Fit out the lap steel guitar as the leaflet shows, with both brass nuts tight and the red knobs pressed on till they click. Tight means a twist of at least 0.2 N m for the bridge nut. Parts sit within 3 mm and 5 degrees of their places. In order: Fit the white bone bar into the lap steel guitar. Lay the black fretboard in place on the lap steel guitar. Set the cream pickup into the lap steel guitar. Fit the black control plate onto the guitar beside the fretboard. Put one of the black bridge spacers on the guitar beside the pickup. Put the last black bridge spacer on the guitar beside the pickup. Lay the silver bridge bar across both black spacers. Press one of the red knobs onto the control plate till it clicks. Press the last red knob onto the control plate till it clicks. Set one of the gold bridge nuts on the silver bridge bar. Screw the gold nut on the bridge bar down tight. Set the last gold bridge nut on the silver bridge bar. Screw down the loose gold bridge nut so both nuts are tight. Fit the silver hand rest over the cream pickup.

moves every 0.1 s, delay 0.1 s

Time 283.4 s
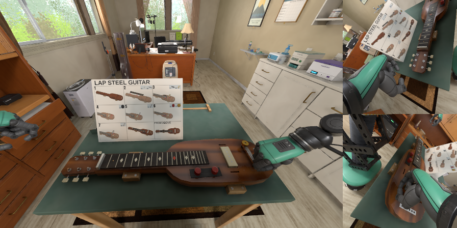C539 R577602295500600500400499496000t518540605i519552607m507544567r490541560l478540554e623561221 L386572301500600500431500427013t517473606i517433608m506457574r490460566l479461559e372536204 E500530

Rt500501500m500500501r500500501 Lt500502503i500496502m500499502
Lt500516512i499480507m499495514r499500504l500500502
Lt500537514i500459506m498467537r498486534l500498522
Lt497554500i503448498m498436537r495448548l496473543
Lt497545490i505462493m499424518r498420533l490432534
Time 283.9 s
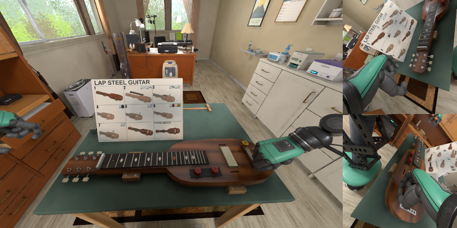C539 R577602295500600500400499496000t518540605i519552607m507544568r490541560l478540554e623561221 L386573301500600500431500427063t517498621i516402616m505440603r489456589l479462574e372536204 E500530

Lt496527485i504478492m500448499r499425504l491421504
Lt500510491m500474492l493445484
Ri500498499 Lm500490495r501483492l500479485
Lt501499501i500502501m500498500r500499500l502496496
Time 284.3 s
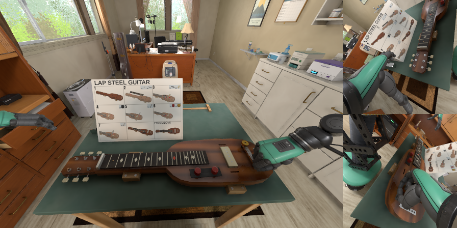C539 R577602295500600500400499496000t518540605i519552607m507544568r490541560l478540554e623561221 L386572301500600500431500427096t514536607i521371608m504373610r487373607l468381590e372536204 E500530

R501495500 L500502506500498500500t500496504i500505504m500503503r500503503
R502489500500501500500t500502499 L500506515501495500500t500496505m500504504
R505484501500504500500 L500512527501491499500t500498501i500502501m500501500
R509482502500506501500t500502500 L501516536501488499500t500500499i500501500m500500501
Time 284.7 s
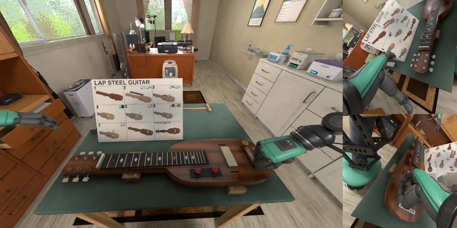C539 R578599295499600500400499497000t518540605i519552607m507544568r490541560l478540554e623561221 L386574306500600500435500424096t515532611i521375611m504374612r487374609l471379588e371536208 E500530

R513481503500509501500 L501519543502485499500t500500499i500501500m500501500
R516482503500511500500 L501520547503484500500t500496503i500502502m500502502
R519482503500513500500 L500521548503483500500t500494504i500503502m500502501
R522481504500515500500 L501521548503483499500
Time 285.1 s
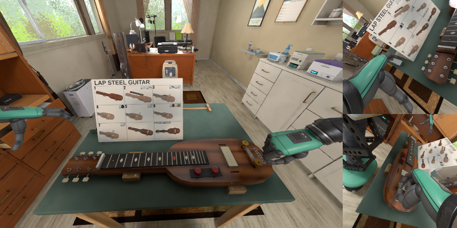C539 R584591296499600500401499512000t518541606i519552608m507544568r490541560l478540554e622564218 L386583324501600502453503412096t515530611i521377612m504375613r487374609l471379588e369536221 E500530

R524480504500516500500 L501521549503483499500t500502499i500498499m500499499
R525479504500517500500 L501521549503483500500t500504498m500499500
R526479505500517500500e501498497 L504520548503484500500i500498499
R526479505500517499500 L507520547503484500500
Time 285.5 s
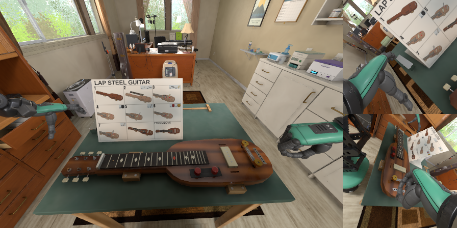C539 R596581298498600500408498538000t518541606i519552608m507544568r490541560l478540554e621565216 L387593347501600506479506402096t515531611i521376611m504375613r487374609l471379588e371539238 E500530

R523480504500516499500t500501499 L513518543503485500500e511506539
R521482503500514500500 L518515537503487500500e512503534
R518486503500511500500 L519512528503491500500
R514488502500509500500 L518513519502493501500
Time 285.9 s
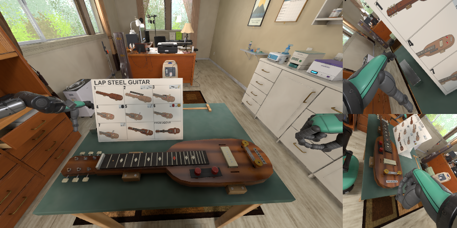C539 R605574300498600500418498557000t517540605i519552608m507544568r490541560l478540554e621564216 L393601363501600509497509400096t515531611i521376611m504375613r487374609l471379588e376542252 E500530

R510491502500507500500 L512511512
R507494501500505500500 L506510506500498500500
R504496501500503500500 L501507502
R501498500
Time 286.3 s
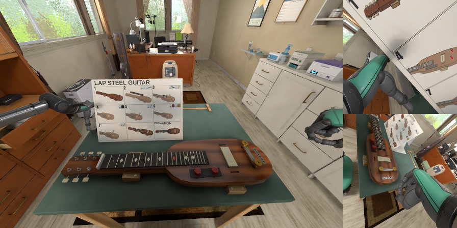C539 R609571301498600500423498563000t517540605i519552608m507544568r490541560l478540554e622563216 L397605366500600509501509400096t515531611i521376611m504375613r487374609l471379588e378543256 E500530

L500500500
hold
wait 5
L500498500
hold
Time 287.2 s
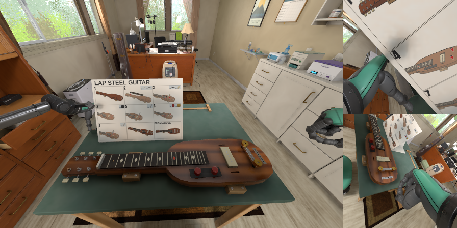C539 R609571301498600500423498563000t517540605i519552608m507544568r490541560l478540554e622563217 L397605366500600509501509400096t515531611i521376611m504375613r487374609l471379588e378543256 E500530

hold
hold
L497501500t500497502i500503502m500505503r500504503l501504504
L495503499t500492506i500509507m500510507r500510507l501509508
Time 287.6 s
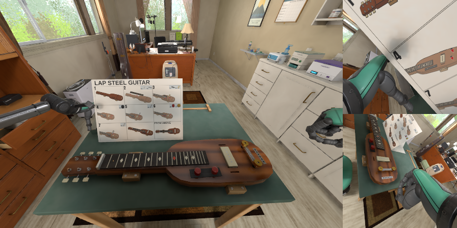C539 R609571301498600500423498563000t517540605i519552608m507544568r490541560l478540554e622563217 L396605366500600510501510400096t515531612i521376612m504376614r487375610l471380589e378543256 E500530

L495509499501500500500t500489507i500511508m500512508r500512509l501511510
L497514500t500491506i500511508m500511507r500511508l500509507
L499516500t500494503i500505503m500505503r500505503
L500513500t500499501i500501501m500499500r500505502l500503502
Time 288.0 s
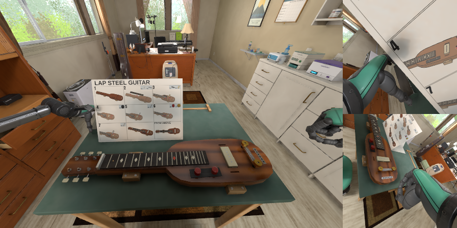C539 R609571301498600501423498563000t517540605i519552608m507544568r490541560l478540554e622563217 L395610367500599511501511401096t515520619i521387620m504387622r487388619l472392600e378545256 E500530

Ri500497499 L500509499t500504497i500502500m500501500r500505502l500503502
L500506499t500502498i500506502m500504501
L500503500t500498500r500499500
Lt500491503i500508503m500505502r500498499l500503502
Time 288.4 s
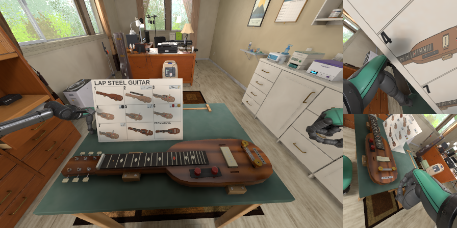C539 R609571301498600500423498563000t517540606i519552608m507544568r490541560l478540554e622563217 L395612366500599511501511401096t515522617i521388620m504390623r487391620l472395602e378546257 E500530

Lt500491503r500501500
Lt500492503i500508504m500504502r500502501
Lt499494502i500509504m500505501r500501500
Li500510504
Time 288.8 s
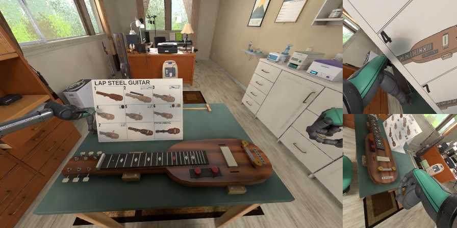C539 R609571301498600501423498563000t517540606i519552608m507544568r490541560l478540554e621563217 L395612366500599511501511401096t516519619i521387621m504390623r487391620l472397603e378546257 E500530

Li501498499r499495498
Lt499496501
Li502498499m500506501r499495498
Li502498499r499495498
Li502498499r499495498
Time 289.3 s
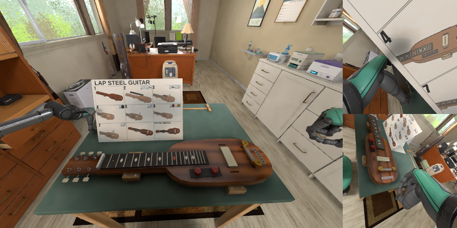C539 R609571301498600501423498563000t517540606i519552608m507544568r490541560l478540554e621563217 L395612366500599510501510401096t516519619i523383619m504389623r486385618l472397603e378546257 E500530

Li501498499m500507502r500495498
Li499498499r500495497
hold
hold
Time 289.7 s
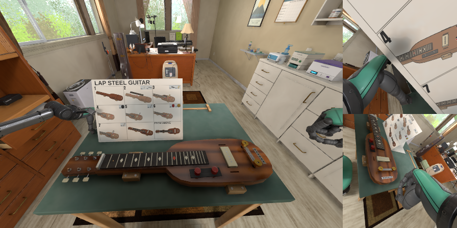C539 R609571301498600501423498563000t517540606i519552608m507544568r490541560l478540554e621563217 L395612366500599510501510401096t516518619i523381618m504389623r486379615l472397603e378546257 E500530

hold
L499494500
Ri500498499 L497488499
L490484496500499500500
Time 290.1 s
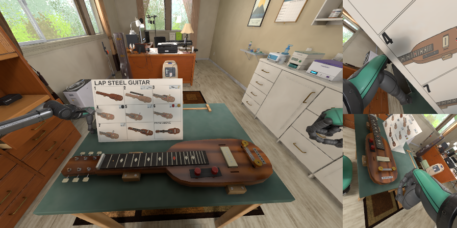C539 R609571301498600500423498563000t517540606i519552608m507544568r490541560l478540554e622563216 L395610366500599510501510401096t516518619i522381618m504388623r485378614l472397603e378545256 E500530

L483484491500497500500
L478486484500495500500
L479487477500494500500
L492486468500491500500
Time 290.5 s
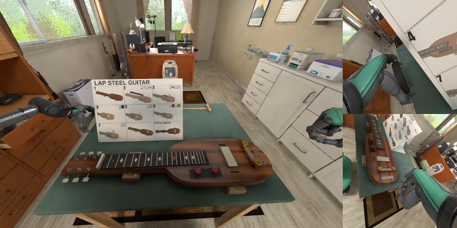C539 R609571301498600500423498563000t517540606i519552608m507544568r490541560l478540554e622563216 L386603358499599510509510401096t516518619i522381618m504388623r485378614l472397603e374543248 E500530

L508482462500489500500
L517480457500487500500
L519479455500486500500
L519480455499486499500
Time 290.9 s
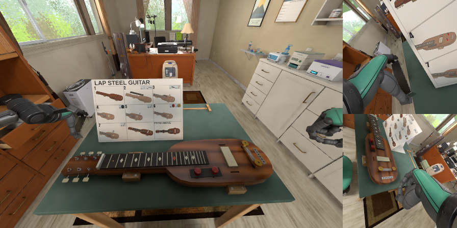C539 R609571301498600500423498563000t517540606i519552608m507544568r490541560l478540554e621563217 L392595340497599511528511405096t516518619i522381618m504388623r485378614l472397603e370539234 E500530

L518480456499486499500
L517482459499488500500
L515483464499489500500
L512486470499491500500e499500485
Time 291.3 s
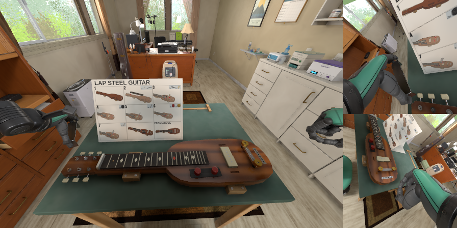C539 R609571301498600500423498563000t517540606i519552608m507544568r490541560l478540554e622563217 L399587323495599510545511411096t516518619i522381618m504388623r485378614l472397603e369536223 E500530

L510490476499493500500e499502489
L507493483499495499500
L505494489499496499500
L503498494499498500500
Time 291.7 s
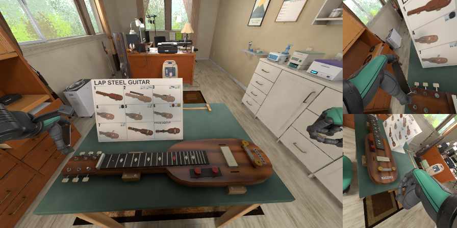C539 R609571301498600501423498563000t517540606i519552608m507544568r490541560l478540554e622563217 L401584316495599509551510415096t516518619i522381618m504388623r485378614l472397603e369536219 E500530

hold
hold
hold
B500500499
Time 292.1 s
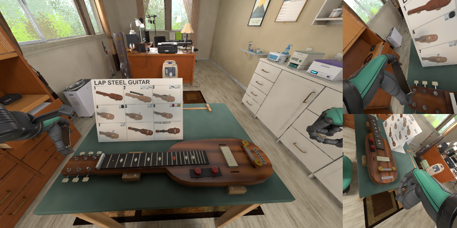C539 R609571301498600500423498563000t517540606i519552608m507544568r490541560l478540554e622563216 L402584316495599509551510415096t516518619i522381618m504388623r485378614l472397603e369536219 E500530

B498502494
B494505484
B489509472
B485512460
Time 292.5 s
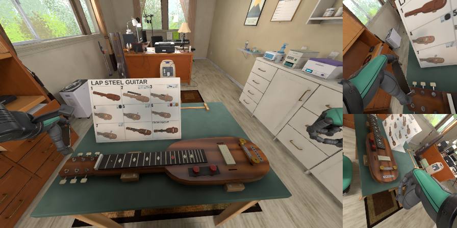C539 R609571300498600500423498563000t517540606i519552608m507544568r490541560l478540554e621563216 L402584316495599509551510415096t516518619i522381618m504388623r485378614l472397603e369536218 E500530

Ri500499499 B481515450
B479518441
Ri501499499 B476521434
B474523428
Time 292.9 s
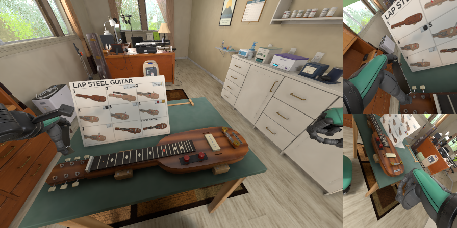C539 R609571300498600500423498563000t517540606i519552608m507544568r490541560l478540554e622563221 L402584316495599509551510415096t516518619i522381618m504388623r485378614l472397603e370536217 E500530

B473525423
Ri500498499 B472526421
B472526421
L499500500 B472525422
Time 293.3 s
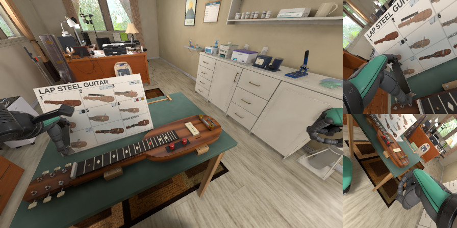C539 R609571301498600501423498563000t517540606i519552608m507544568r490541560l478540554e622563222 L402584316495599509551510415096t516518619i522381618m504388623r485378614l472397603e370536217 E500530

B474523425
B476521431
B478520438
B480517446
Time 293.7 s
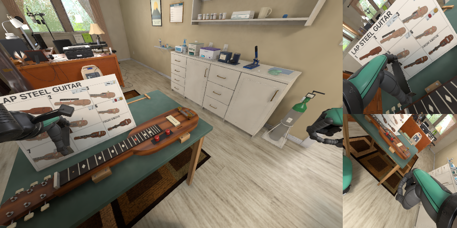C539 R609571301498600501423498563000t517540606i519552608m507544568r490541560l478540554e622563220 L401584316495599509551510415096t516518619i522381618m504388623r485378614l472397603e370536218 E500530

B484514455
B488510466
B492507478
B496503490
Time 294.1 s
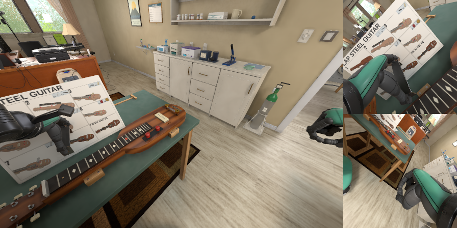C539 R609571301498600501423498563000t517540606i519552608m507544568r490541560l478540554e622563217 L402584316495599509551510415096t516518619i522381618m504388623r485378614l472397603e370536219 E500530

hold
hold
hold
hold
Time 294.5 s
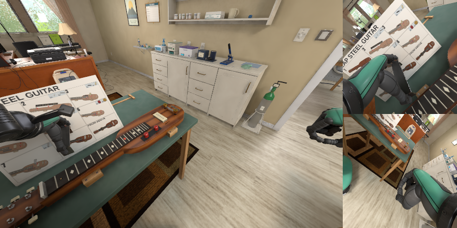C539 R609571301498600500423498563000t517540606i519552608m507544568r490541560l478540554e621563216 L401584316495599509551510415096t516518619i522381618m504388623r485378614l472397603e369536219 E500530

hold
L508500505
L518500512500499500500
L529501520500498500500
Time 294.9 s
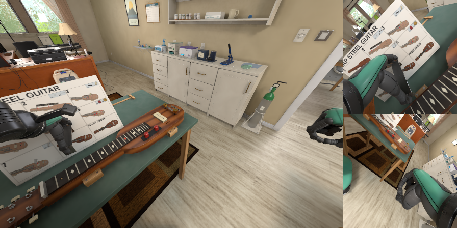C539 R609571301498600501423498563000t517540606i519552608m507544568r490541560l478540554e622563217 L407584320495599509552510415096t516518619i522381618m504388623r485378614l472397603e369537224 E500530

L537501525500497500500
L543501528500497500500
L545501529
Ri500498499 L545501529500498501500
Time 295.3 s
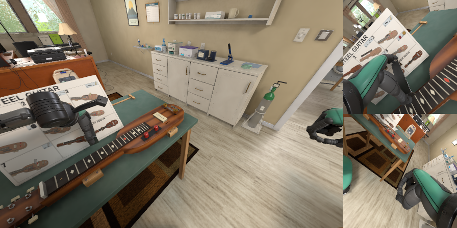C539 R609571301498600500423498563000t517540606i519552608m507544568r490541560l478540554e622563216 L425585332494599508555510417096t516518619i522381618m504388623r485378614l472397603e374539248 E500530

L546501529500497500500e529503557
L546501530501497500500e533501553
L546501530501497500500e536502548
L545502529501497500500e540503544
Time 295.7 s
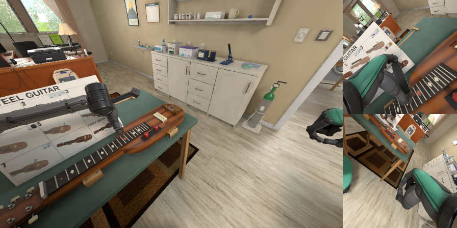C539 R609571301498600500423498563000t517540606i519552608m507544568r490541560l478540554e622563216 L442586343494599508559510420096t516518619i522381618m504388623r485378614l472397603e388541271 E500530

L545501529500497500500e542502539
L545501529500498500500e545502535
L546501530501498500500e546501530
L545501530501497500500
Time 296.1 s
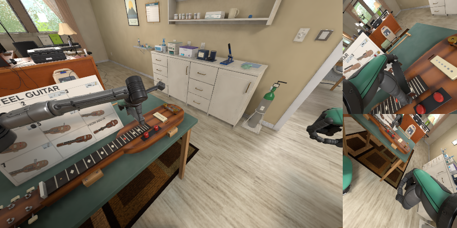C539 R609571301498600500423498563000t517540606i519552608m507544568r490541560l478540554e622563217 L464587357493599508562510422096t516518619i522381618m504388623r485378614l472397603e407541287 E500530

L544502529501497500500
L541505526501498500500
L535509522501498500500
L525514517
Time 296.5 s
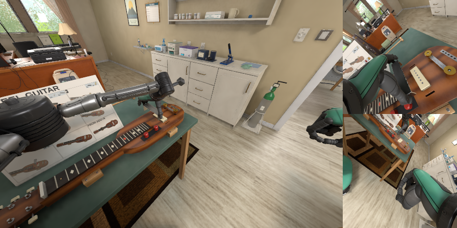C539 R609571301498600500423498563000t517540606i519552608m507544568r490541560l478540554e621563216 L479589367493599507565510425096t516518619i522381618m504388623r485378614l472397603e429543294 E500530

L516517512
L507516506501500499500
L502512502e503503500
L499507500
